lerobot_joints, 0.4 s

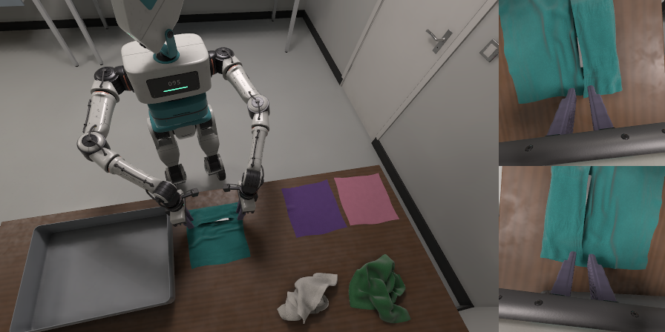R joints 86 20 -96 64 90 -69 -37, 618 -96 855, 16 15 -97, 98 -16 14, 22. L joints 89 13 -104 43 107 -69 -73, 652 114 855, 11 -19 -98, -98 16 -14, 23. Torso joints 347. Base. Camera 988 -37 1888, -46 23 -86, 35 93 6
{"right_j1.pos": 86.4, "right_j2.pos": 19.7, "right_j3.pos": -96.4, "right_j4.pos": 63.7, "right_j5.pos": 89.9, "right_j6.pos": -68.8, "right_j7.pos": -37.2, "right_grip.pos": 17, "left_j1.pos": 88.7, "left_j2.pos": 12.7, "left_j3.pos": -104.2, "left_j4.pos": 42.7, "left_j5.pos": 106.8, "left_j6.pos": -68.7, "left_j7.pos": -72.7, "left_grip.pos": 18, "t1.pos": 347.2, "forward.pos": 0.0, "left.pos": 0.0, "turn_left.pos": 0.0}

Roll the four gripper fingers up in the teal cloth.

{"right_j1.pos": 92.0, "right_j2.pos": 22.6, "right_j3.pos": -97.2, "right_j4.pos": 70.3, "right_j5.pos": 93.8, "right_j6.pos": -74.4, "right_j7.pos": -33.8, "right_grip.pos": 20, "left_j1.pos": 95.3, "left_j2.pos": 15.4, "left_j3.pos": -106.7, "left_j4.pos": 53.0, "left_j5.pos": 108.5, "left_j6.pos": -72.3, "left_j7.pos": -64.9, "left_grip.pos": 22, "t1.pos": 344.9, "forward.pos": 0.0, "left.pos": 0.0, "turn_left.pos": 0.0}
